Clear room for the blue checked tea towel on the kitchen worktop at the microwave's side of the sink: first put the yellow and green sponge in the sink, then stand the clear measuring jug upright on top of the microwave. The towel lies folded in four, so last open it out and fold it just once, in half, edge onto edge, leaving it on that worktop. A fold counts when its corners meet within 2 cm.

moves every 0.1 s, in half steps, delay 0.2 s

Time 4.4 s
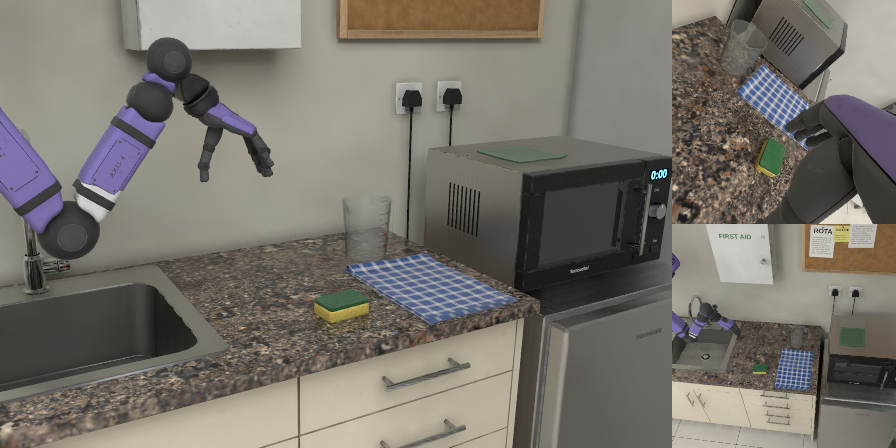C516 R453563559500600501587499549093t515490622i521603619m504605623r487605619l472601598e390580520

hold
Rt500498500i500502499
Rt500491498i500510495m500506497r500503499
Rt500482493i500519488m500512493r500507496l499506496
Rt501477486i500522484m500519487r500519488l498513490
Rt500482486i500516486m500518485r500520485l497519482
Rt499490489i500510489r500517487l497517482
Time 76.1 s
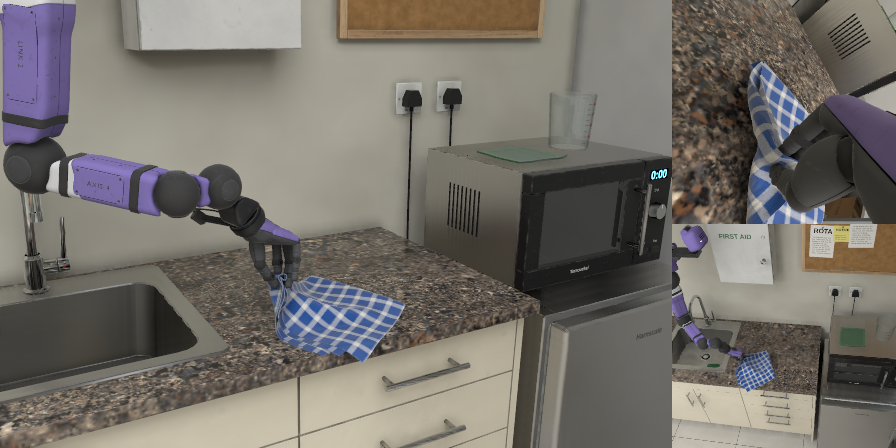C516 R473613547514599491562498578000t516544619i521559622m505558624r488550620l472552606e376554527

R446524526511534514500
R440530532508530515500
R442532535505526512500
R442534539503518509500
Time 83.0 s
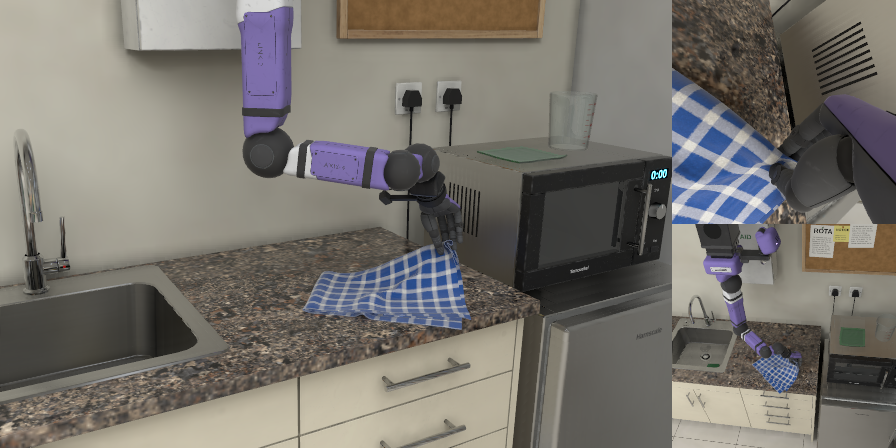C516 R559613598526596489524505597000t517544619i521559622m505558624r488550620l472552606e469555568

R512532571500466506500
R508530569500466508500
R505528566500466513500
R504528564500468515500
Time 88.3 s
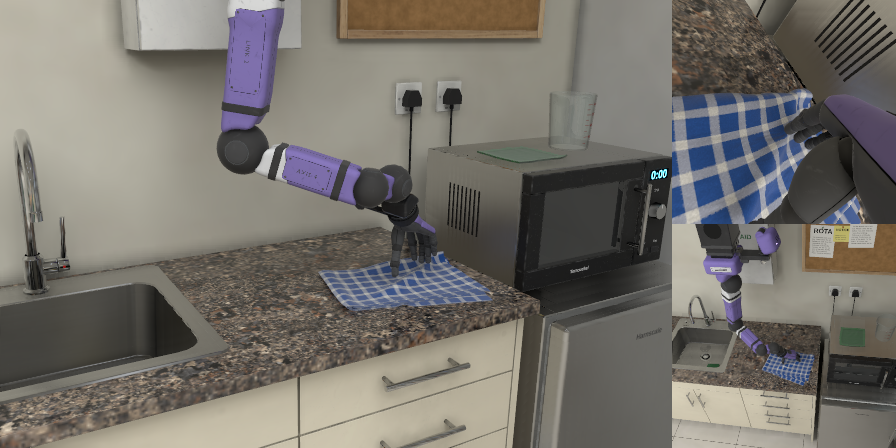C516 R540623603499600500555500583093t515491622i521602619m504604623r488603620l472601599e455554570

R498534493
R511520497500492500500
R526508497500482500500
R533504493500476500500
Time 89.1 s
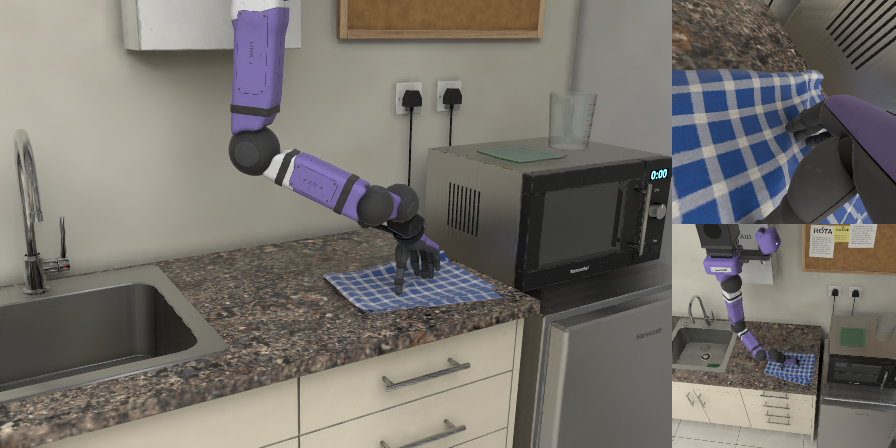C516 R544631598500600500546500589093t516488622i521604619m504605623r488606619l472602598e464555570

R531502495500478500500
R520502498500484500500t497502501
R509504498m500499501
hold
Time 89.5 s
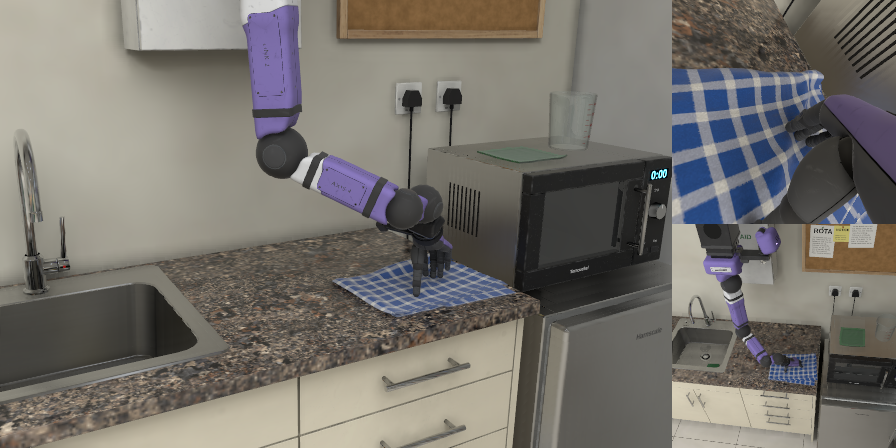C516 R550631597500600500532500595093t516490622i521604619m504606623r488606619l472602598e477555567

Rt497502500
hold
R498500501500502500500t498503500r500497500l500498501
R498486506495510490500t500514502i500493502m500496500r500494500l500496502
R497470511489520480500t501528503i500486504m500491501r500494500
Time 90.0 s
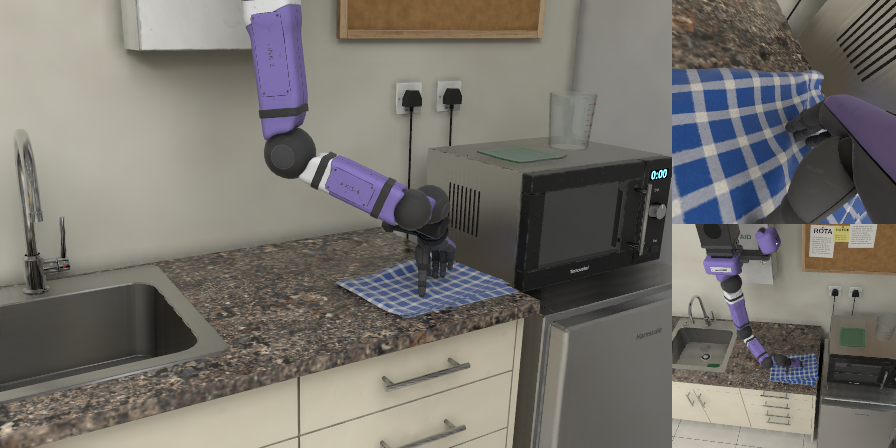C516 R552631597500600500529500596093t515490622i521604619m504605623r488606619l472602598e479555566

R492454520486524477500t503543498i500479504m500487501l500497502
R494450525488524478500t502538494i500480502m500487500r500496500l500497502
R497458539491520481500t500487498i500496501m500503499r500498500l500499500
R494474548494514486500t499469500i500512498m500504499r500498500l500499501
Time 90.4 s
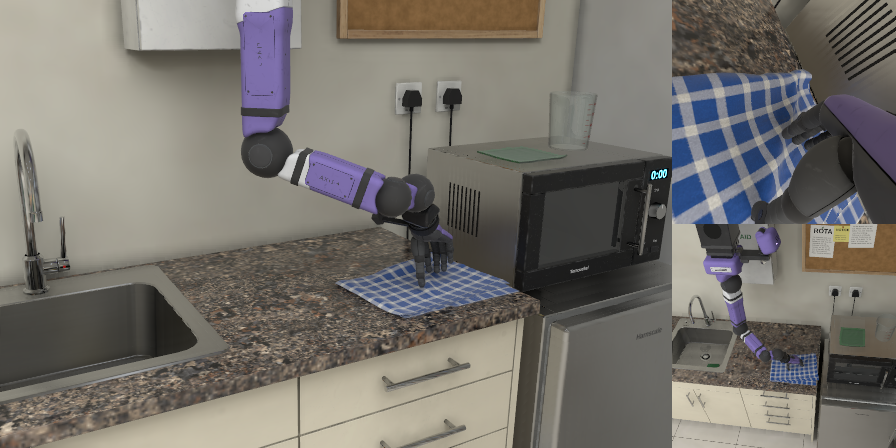C516 R551626599510599493540502592063t515516624i521591622m504597624r488599619l472598600e466555569

R495488557495510490500
R495498559494508492500t499488499i500507499m500498499r500498500l500498501
R497502560494508492500
R495502557494508492500t500502500i500497501m500497500r500496500l500497501
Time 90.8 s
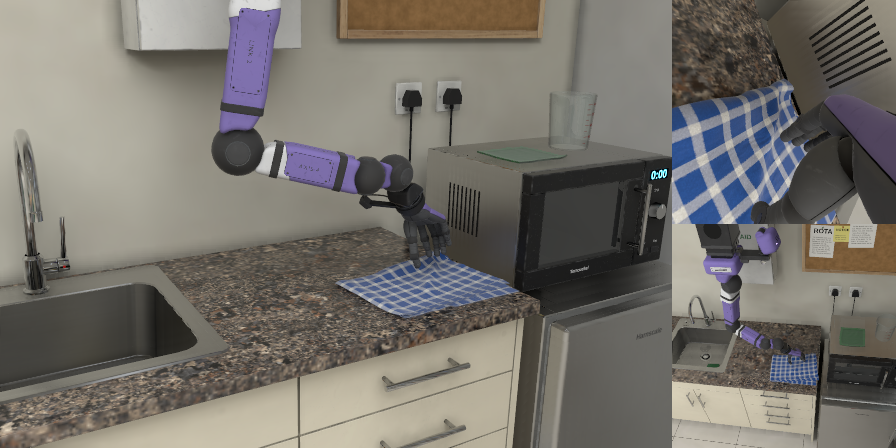C516 R551620608519597486550502587076t515504623i521593622m504597623r488597619l472596601e455554564

R497502560495510490500t500505500m500499500
R497502560495510490500t501516500i500492501m500496500r500496500l500497501
R495502559495512490500t500503500i500498500m500499500l500498501
R495502559495514490500t501514499i500491501m500494500r500496500l500496502
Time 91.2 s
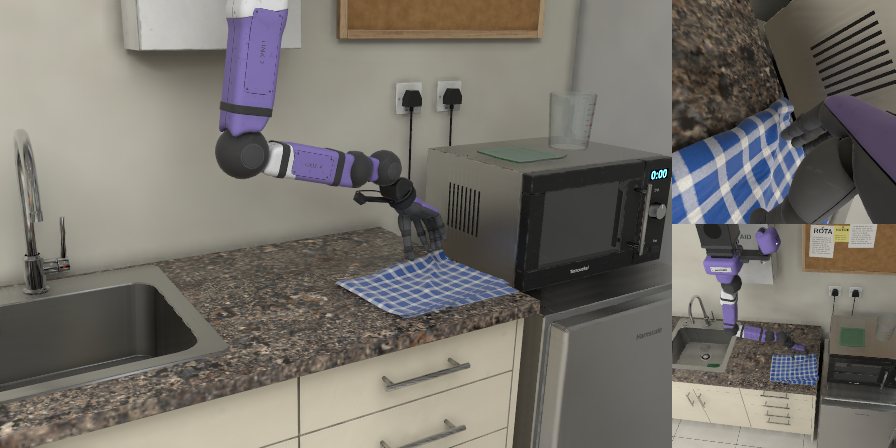C516 R550620620523596481555503583075t515503622i521592622m504594623r488593619l472593603e459554558

R494502561495516488500t500496500i500499500m500497500l500503499
R496502561493518488500t500504500i500493501r500495500l500497501
R496502561491520487500t501515498i500488500m500494500l500497501
R497502564489524488500t500499500i500498500m500495500r499496500l500497501
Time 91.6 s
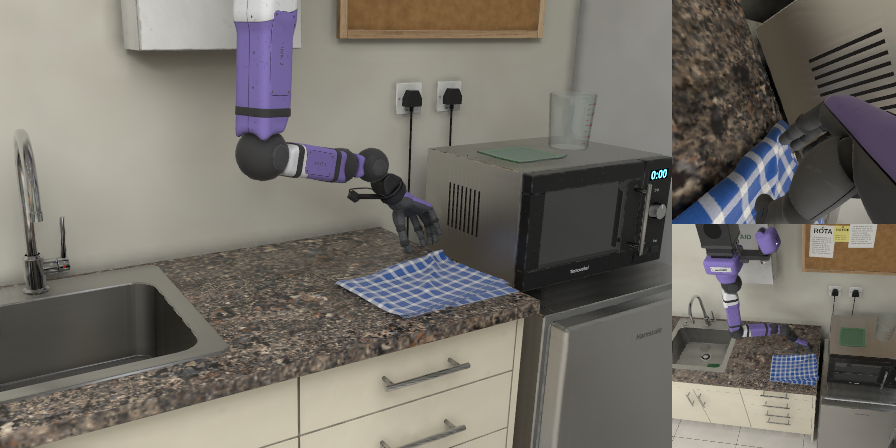C516 R549620632528593476563501578057t516515622i521585623m504589623r488589619l472590604e468555560

R497502564483526488500t499496500i500504499m500499500l500497501
R497500560480526490500i500506499m499498500r500498500l500497501
R497498539485518493500
Rm500498500
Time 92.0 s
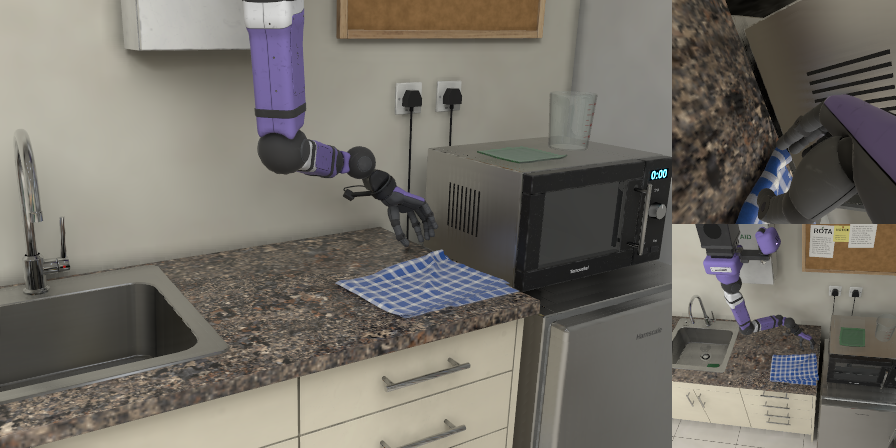C516 R548621645530588464574502567052t515516622i521581623m505585623r487585619l472588605e476555579

hold
hold
R505500497507486506500m500499500r500499500l500499500
R511500493513474512500i500499501m500499500
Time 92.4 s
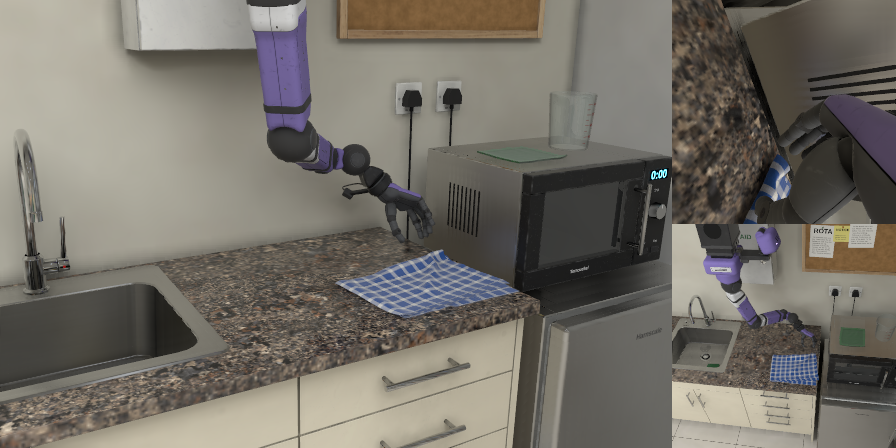C516 R548621649530585456580504560056t515512622i521583623m504583623r488584619l472585606e479552591

R515502486512468516500t500501500
R514500494509466517500i500498500r500499500
R516498494507466517500t501506500i500496500m500498500l500499500
R515500492503468518500t500501500i500502500r500499500l500502500
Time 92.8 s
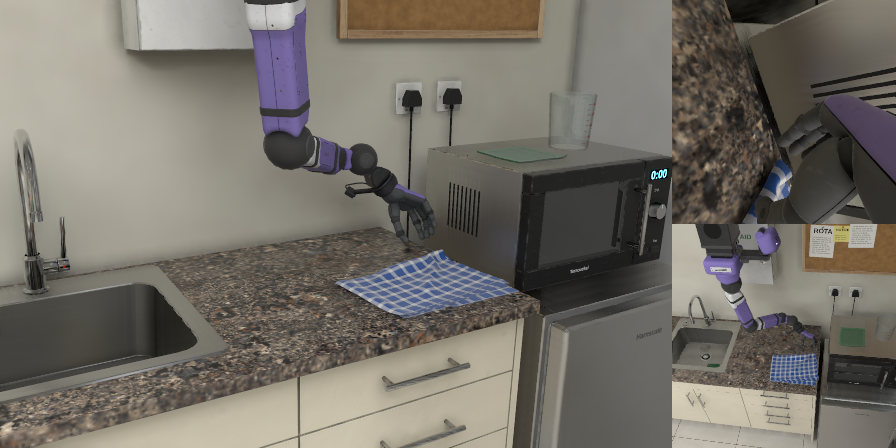C516 R549621648529589465570505571055t515512622i521582623m504583623r488583619l472584606e478554580

R514500494501468517500t500503500i500501500l500499501
R514498496498466514500t500508499i500498500m500497500r500499500
R512500493496464513500t500499500i500499500m500499500
R512500495494464513500t500498500i500499500r500499500l501498500
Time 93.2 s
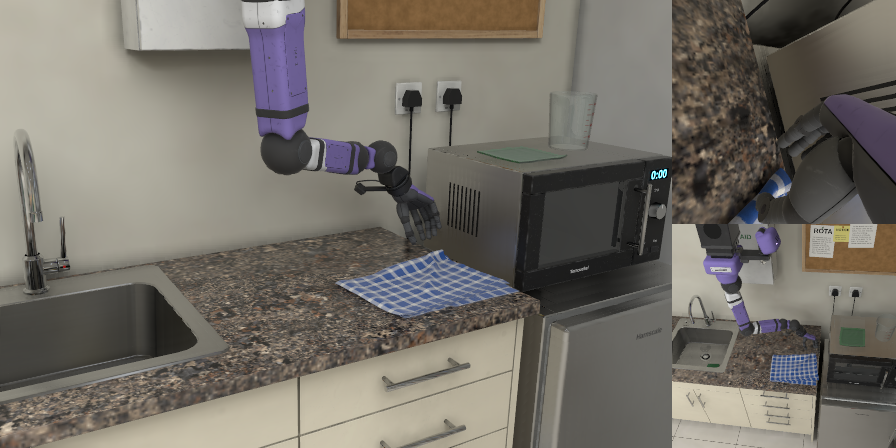C516 R553621648526593474550510586051t515515622i521582623m504581623r488582619l472585606e477555574

R512500495494464513500t500499500i500502500m500499500r500499500
R509500497492462512500t501508499i500498500m500497500r500498500l500499500
R510500495491462510500t500499500i500500499m499500500l500501500
R511498497491462508500t500498500m500501500l500500501
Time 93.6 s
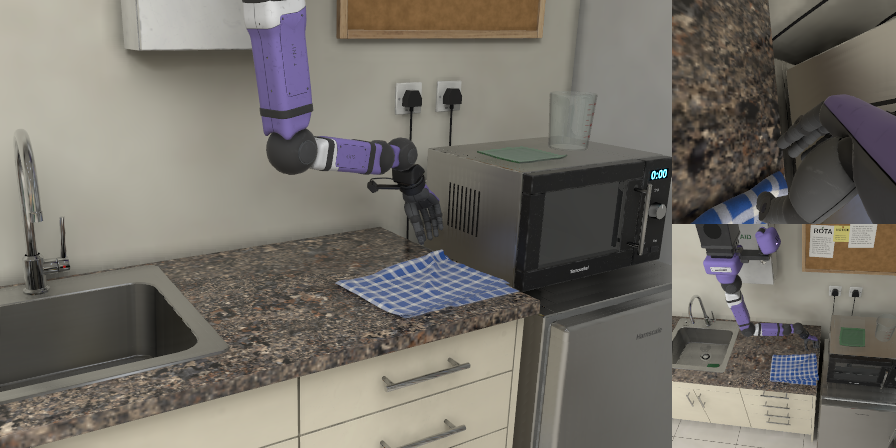C516 R555621647524594476526517595049t515516622i521580623m504580623r488581619l473582606e480555574

R509500497491462508500t499496500i500503500m500501500
R509500498491462508500t500498500i500499500r500499500
R507500498493462510500l500499500
R507500498493462510500t500500501i500497500m500499500l500499500
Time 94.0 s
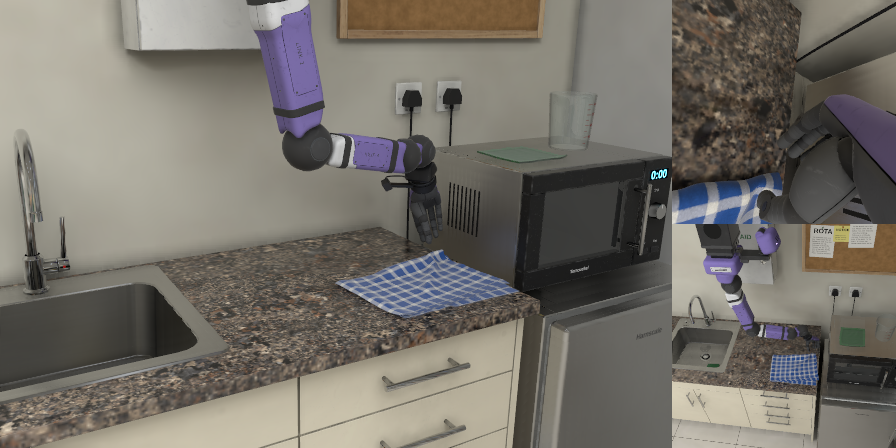C516 R557621646525594476499525597048t515517622i521581623m504579623r488580619l473582606e488554578

R509498497495462511500t500506499i500498500m500498499
R507500498497462511500t500501500m500499500r500499500
R511500497499466516500t500506499i500496500m500498500l500499500
R511500497502470521500t500498500i501500500m500501500r500499500
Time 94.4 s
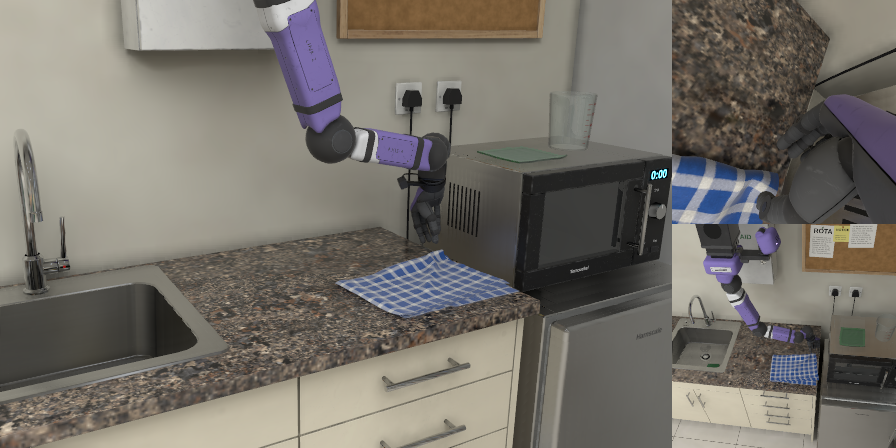C516 R559621645525594478471529591046t515517622i521578623m504578623r488579619l473581606e500550582

R516498494506482527500i500499500m500499500
R512500493508496528500i500501500
R508512494507502519500
R503526497
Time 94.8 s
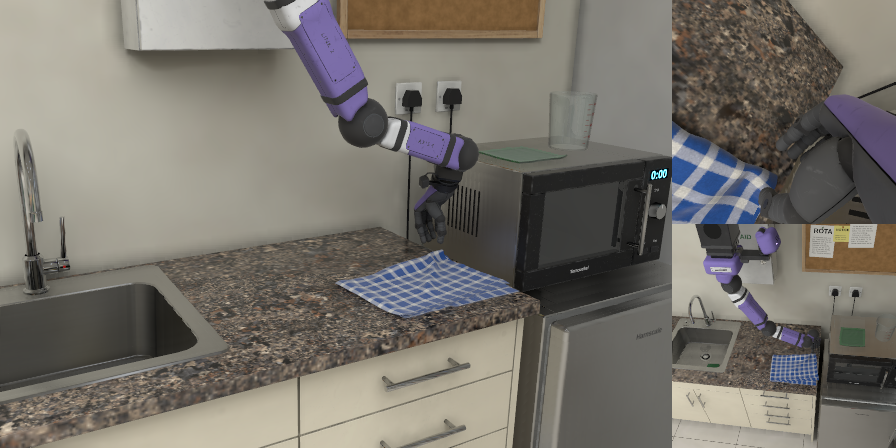C516 R561621645517597484450522583043t515519621i521577623m504578623r488578619l473580606e517542587

R501536496499500502500
R503534497m500501500
R502522499
hold
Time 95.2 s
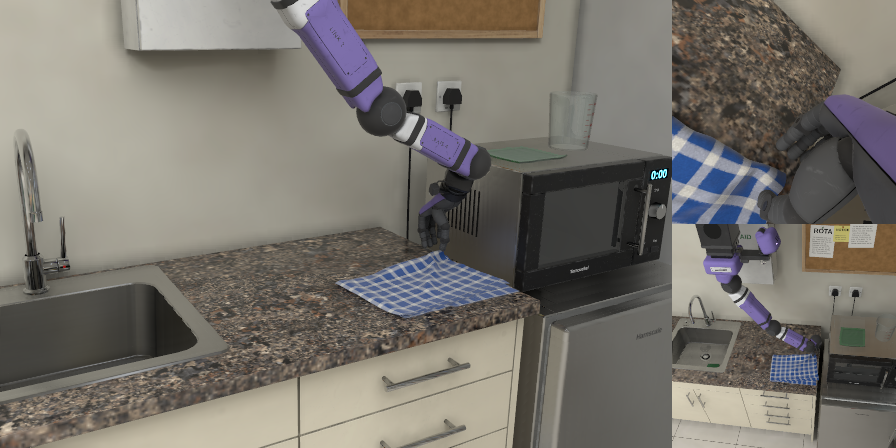C516 R562625644508599487449515584044t515518621i521577623m504577623r488578619l473579606e523538588

hold
hold
hold
hold
R500502500t500501500i500499500r500496500l500497501
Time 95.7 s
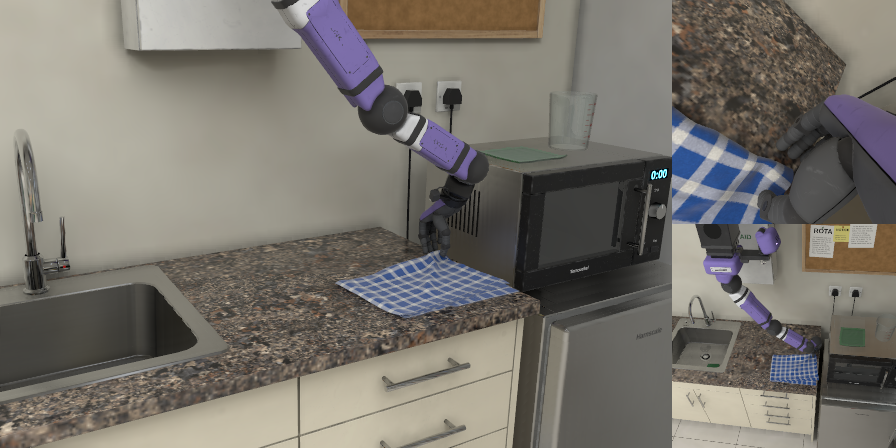C516 R562628643508599486449516584044t515518621i521577623m504577623r488578619l473579606e524537588

R498502501t501508499i500496500m500498500r500494500l500494501
R498502501t500504500i500495500m500495500
Rt500504500r500497500
Rt499502501i500497500m500496500
Rt500506499i500497500m500499500
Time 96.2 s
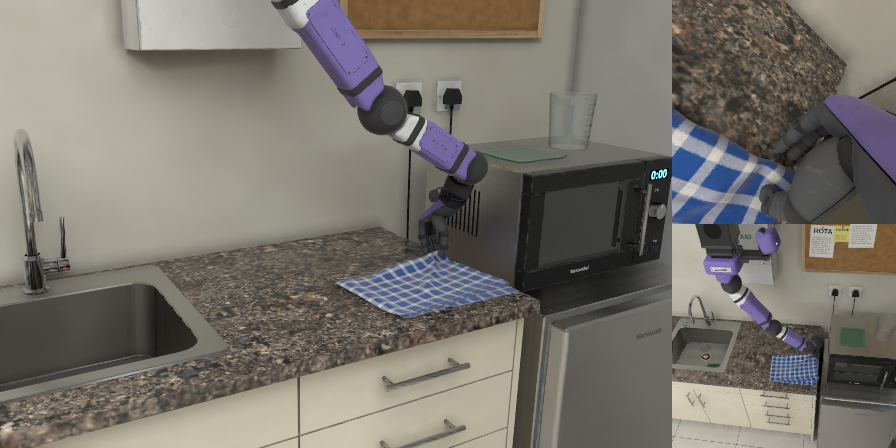C516 R562629644508599486449516584036t516522621i521573623m504574623r488573619l473574607e524538588

Rt500501500i500499500m500499500
Rt500504499i500497500m500498500r500496500l500497500
R499500502t500500501m500497500
Rt500503500m500499500r500495500l500495500
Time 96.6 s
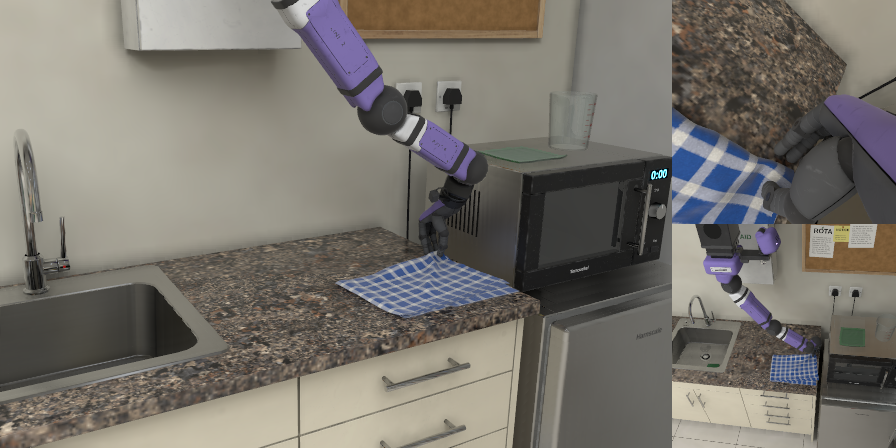C516 R562629643508599486449516584030t515526621i521570623m504572623r488572619l473573607e524538588

Rt501512497i500494499m500497499r500496500l500496500
Rt500502500i500499500m500499500
Rt501508498i500495499m500497499r500497500l500497500
R500502500t499496501i500502500m500501500l500498500
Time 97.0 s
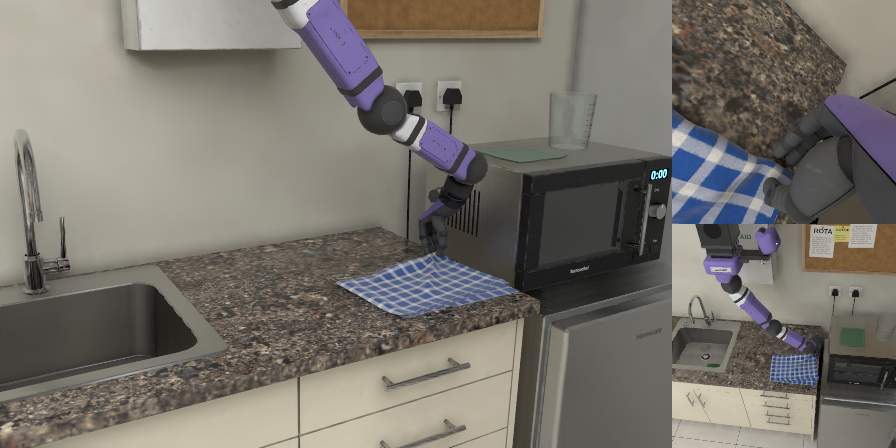C516 R562629644508599486449516584020t516533620i521566622m504569622r488566619l472568608e524538589

Rt500505499i500497500m500499500l500498500
R499502502t499496502i500503501m500502501
Rt500505499i500498500m500499500
Rt500496501i500501500m500498500r499502500l500502500
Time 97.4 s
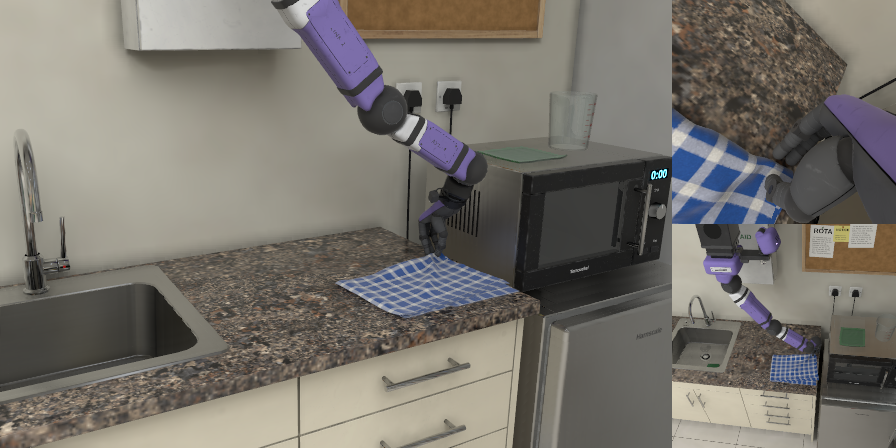C516 R562629644508599486449516584017t515534620i521565623m504568622r488564619l472566608e524537589

Rt500503500i500497500m500499500r499498500l500499500
Rt501508498i500494499m500498500r500498500
Rt500500501i500497500m500496501r500498500
hold
R499500502i500503501m500499501r500499500l500499500
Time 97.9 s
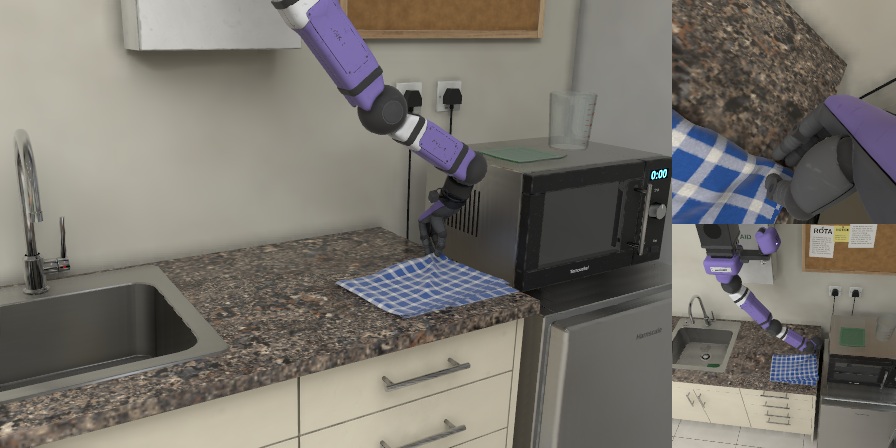C516 R562629644508599486449516584014t516536621i521563623m504567622r487563619l472565608e524537589

Rt500505499i500498500m500500499r500496500l500496500
Rt500502500m500496499r500497500l500498500
R498502499t500503499m500497499r500495500l500495500
R498502501t501508497i500494499m500495499
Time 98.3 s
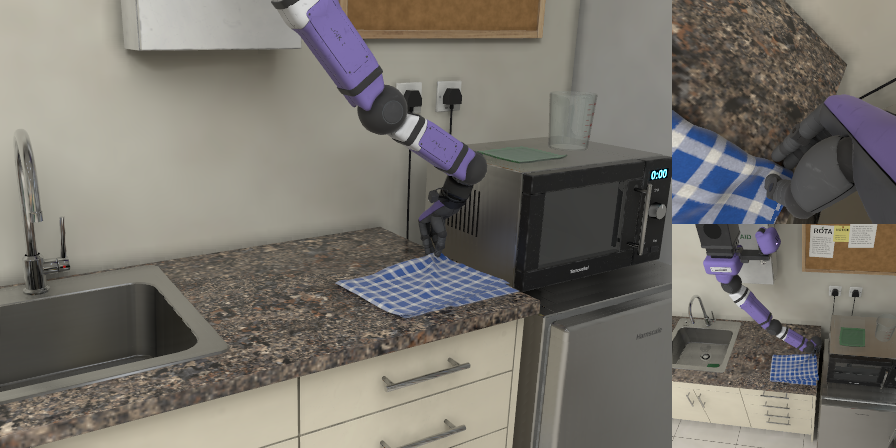C516 R562629644508599486449516584013t515535622i521562623m504564623r487561620l472563608e524537589

Rt500502501m500496501r500495500
Rr500495500l500497500
Rt499499502i500496499m500497501r500495500l500497500
Rt499503501i500496499m500495500r500495500l500497500
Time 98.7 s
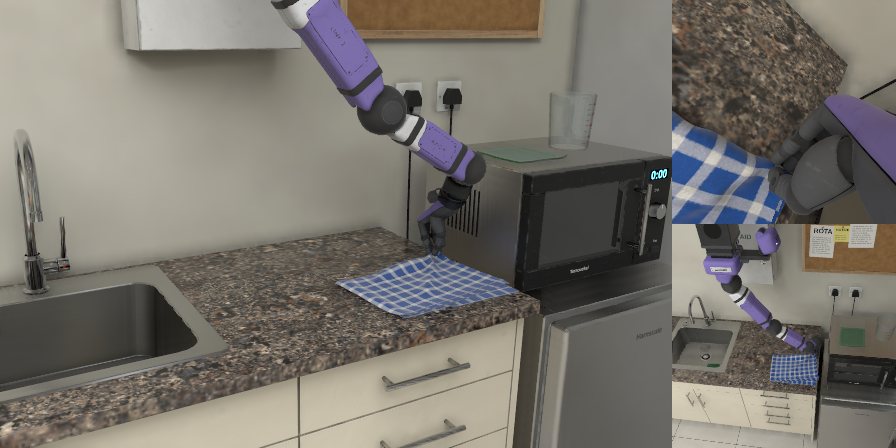C516 R561629644508599486449516584001t516541620i521556621m504559622r487556620l472559608e523537589

Rt500504500i500496499m500494500r500495500l500496499
Rt500505500i500496499m500494500l500495499
Rt500506500i500496499m500494500l500495499
Rm500495499
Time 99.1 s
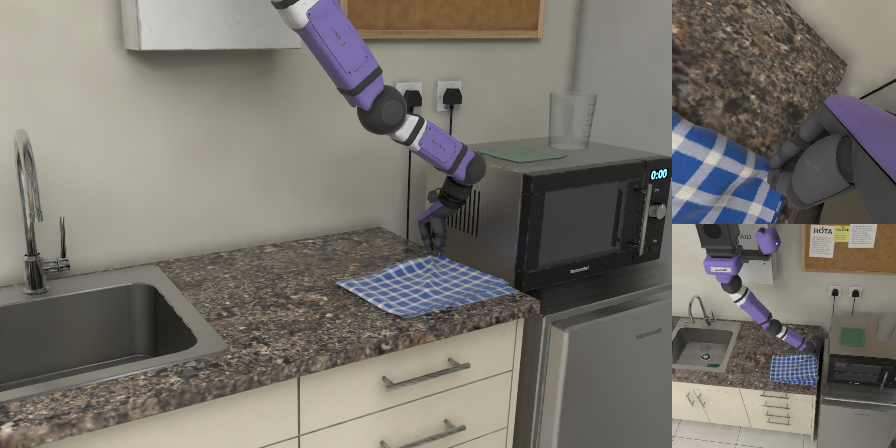C516 R561629644508599486449516584000t515541622i521552620m504554623r487550620l472555607e523537589

Rt501505498i500498499m500498499
Rt502515493i499493497m500495497
Rt503523488i499488495m501493496
R499494498503498497500t503525487i498486494m501492496
R496484493507494490500
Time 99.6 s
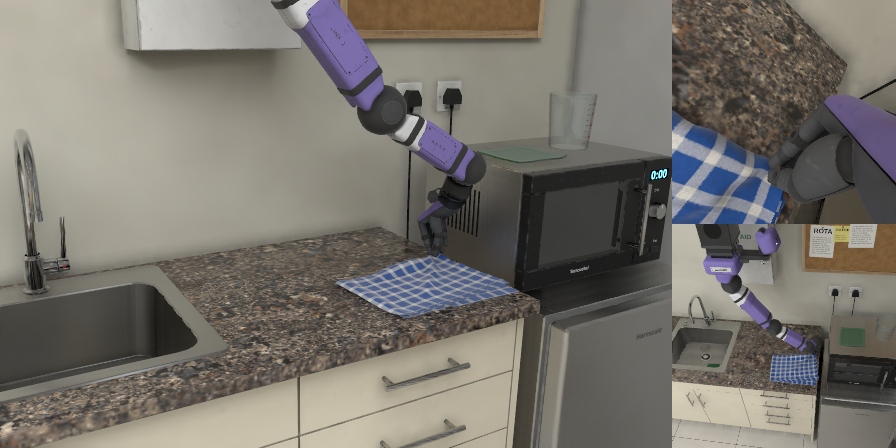C516 R561629644508599486449516584000t515543623i522552620m504550623r487548620l472550606e523537589

R492478485509492484500i495489495
R490476484512500481500t503520489i495492496
R491476483515510479500i496491496
R489476476516518482500i498489495
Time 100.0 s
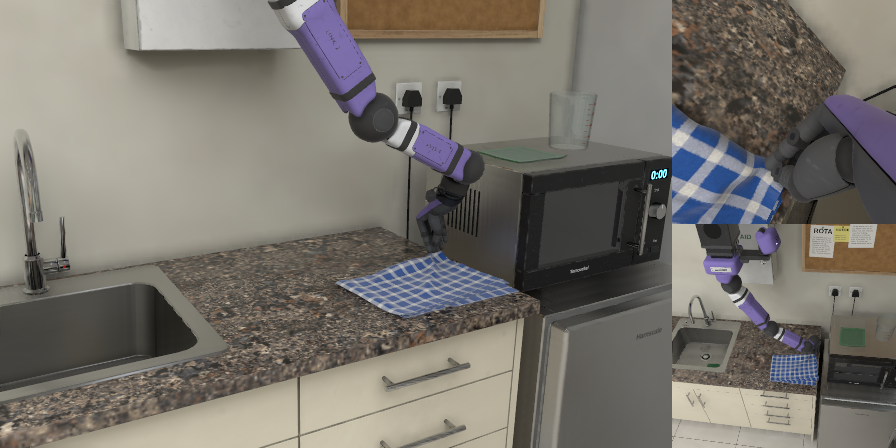C516 R561626643515598491447516583000t514548621i524548619m505550623r487548620l472550606e518542586

R486474469517524486500
R485474458515530492500t504519490
R481476452516532496500
R481476446515532500500t502495501i500503501m499501499r500503500l500502500
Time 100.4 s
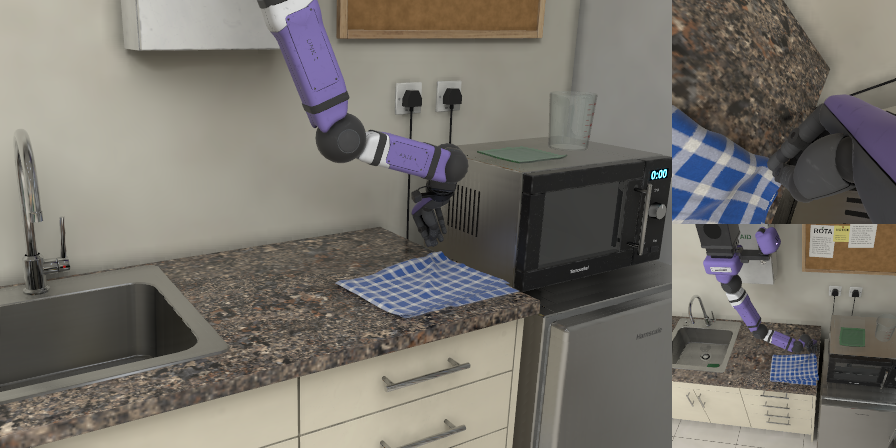C516 R559621639527596499458513590000t513548621i522549619m504550624r487548620l472550606e501551577

R483480453511526503500i501503501r500504500l501504501
R491488474506514502500t501495501i501503501m499501500
Rt501499500i501501500
hold
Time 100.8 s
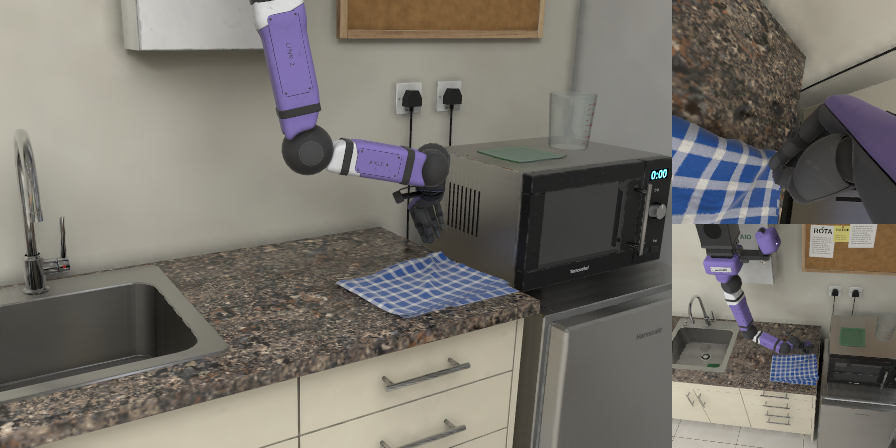C516 R555616629528596502478504598000t512546621i521551620m503552623r487550620l472552607e486554570

hold
Rt501501499m500499499
hold
Rt501499500i501502501m500501500r500501500l499501500
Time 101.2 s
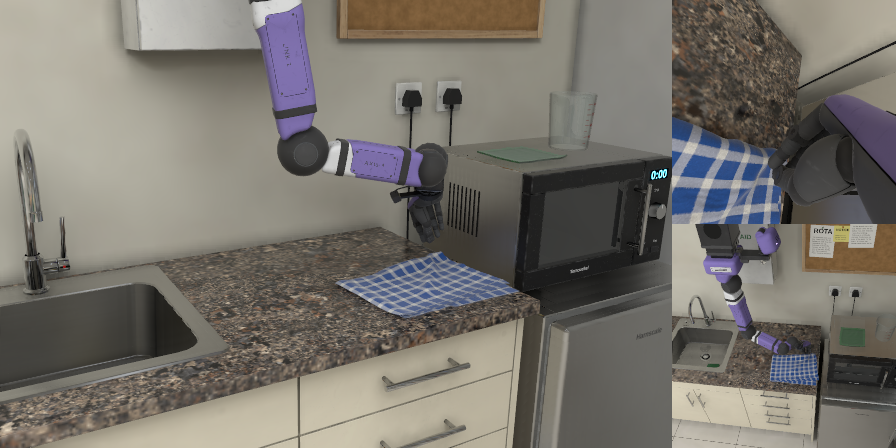C516 R555615628528596503480503598000t512546620i522551620m503552623r487552620l473554607e485555570

Rt501490501i502509502m500507501r500508501l499507501
Rt500480502i501517503m499517502r500513501l499513501
Rt500479501i500518502m500515500r500514500l500514501
Rt500485500m501513499l501509500
Rt501493500i498505501m501505499r500507499l501505500
Rt501498500m501502499l500504500
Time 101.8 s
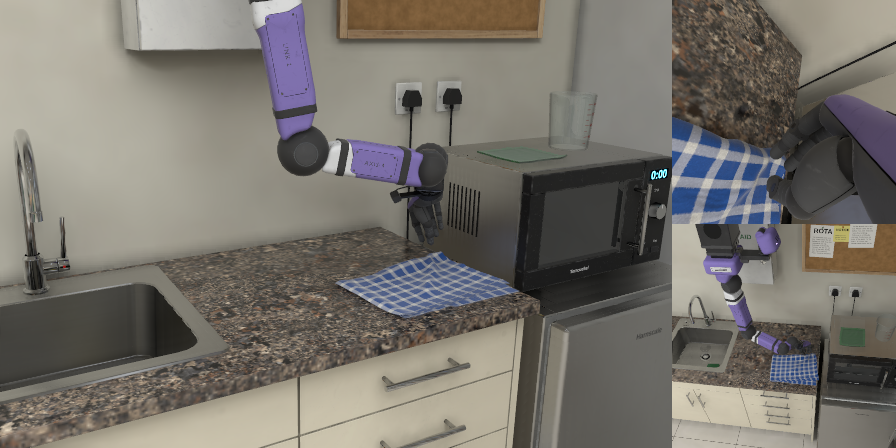C516 R555615628528596503480503598021t513530622i524566623m502566625r487563620l472565608e485555570

Ri499500500
R505504506496496501500t501499500i499501499m500501499r500503500l500504500
R514512515492484500500m500501500r500502500
R522514523487474500500t501499500m500502500r500503500l500503500
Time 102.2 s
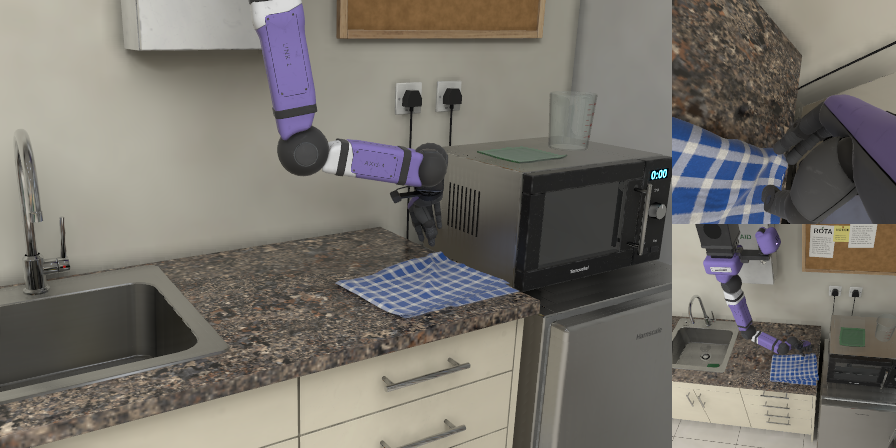C516 R555615628528596503480503598032t514524622i522571623m503571623r487570620l472571608e485555570

R524516526485470502500
R522514525484470506500t501498501i500502501m501503500r500502500l500503500
R520512523485472508500
R520510518486474512500t500497500i500503500m500503500r500503500l500503500
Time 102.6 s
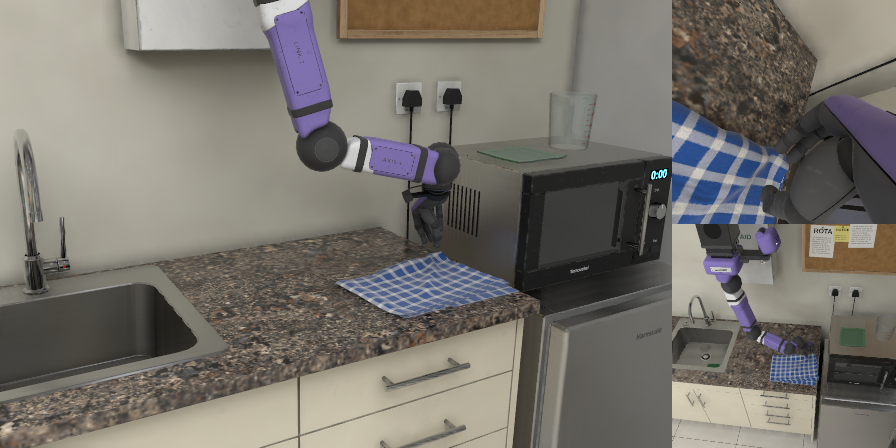C516 R558618632527596499466511593035t515523622i521572622m503572623r487573620l472575608e496552573

R514510517487478517500r500502500
R516506515486488519500t500497500i500503500m500502500r500503500l500502500
R514506515488500519500t500498500i500502500
R511516512490506518500m500501500l500501500
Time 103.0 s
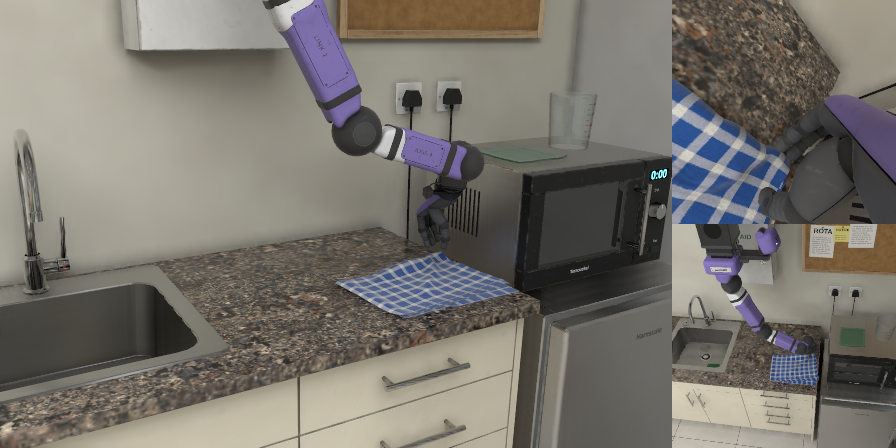C516 R562621636520598493448516584040t515520622i521575623m504576623r487576620l472578607e513545580

R505532506
R499542502
R496542499
R497528503
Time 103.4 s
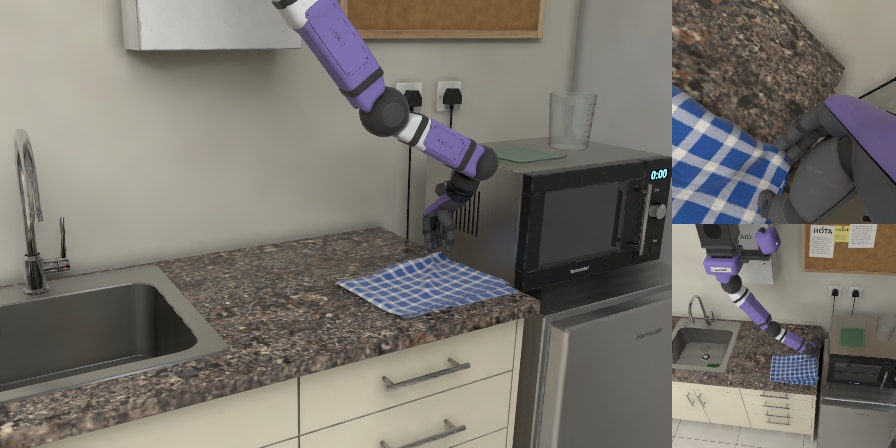C516 R564624638508599487447516583044t515518622i521577623m504577623r487577620l472579607e525538585

R488512513
R479504523
R473504527m500503501
R472504529m500505501
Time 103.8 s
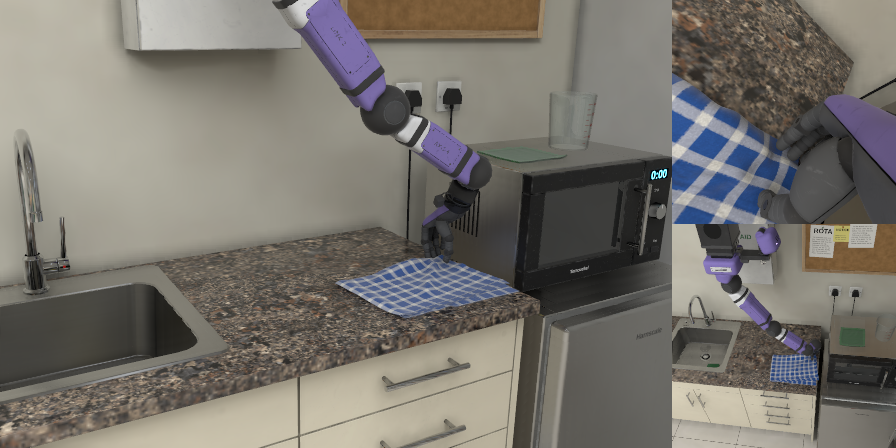C516 R563630639508599487447516583042t515518622i521577623m504574622r487577620l472579607e524537586

R471504527m500506501
R475502522m500507501
hold
Rm500507502
